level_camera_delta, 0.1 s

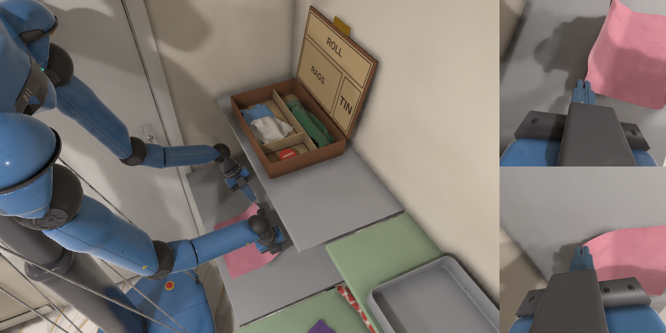R 38 1120 583, 27 94 18, -89 32 -32, 2. L -52 1113 800, 49 79 -38, -82 27 -51, 2. Base. Camera 1196, -4 75 65, 100 5 0

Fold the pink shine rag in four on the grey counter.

R505500502501500497498 L503500502501498499504 B500500500
